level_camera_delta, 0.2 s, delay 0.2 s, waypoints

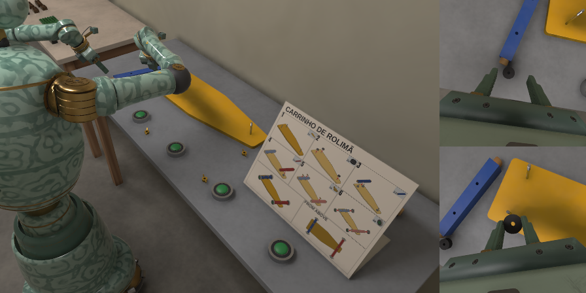R -247 746 1305, 10 89 45, 98 0 -22, 34. L -502 742 1327, 36 89 28, 61 0 -79, 60. Base. Camera 1648, 0 67 74, 100 -1 0

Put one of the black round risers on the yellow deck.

R498504517500500500466 L500500500500500500500 B500500500
